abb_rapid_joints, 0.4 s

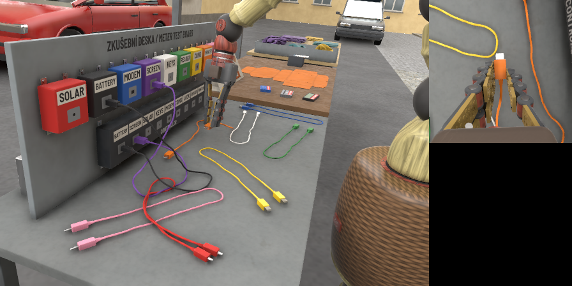R joints 25 14 32 85 18 50 -101, 587 -185 82, 9 21 -97, 91 -42 -1, 17. Torso joints 107. Base. Camera 539 814 435, 3 -92 -39, -99 -7 8
MoveAbsJ [24.7,14.2,32.1,85.4,17.6,49.8,-101.4], vmax, fine, tool0;
g_MoveTo 17.4;
Set_torso [107.3];
Set_base [0.0,0.0,0.0];

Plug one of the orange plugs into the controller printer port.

MoveAbsJ [31.0,15.4,30.4,83.7,16.5,47.0,-78.9], vmax, fine, tool0;
g_MoveTo 13.7;
Set_base [-0.1,0.0,0.0];
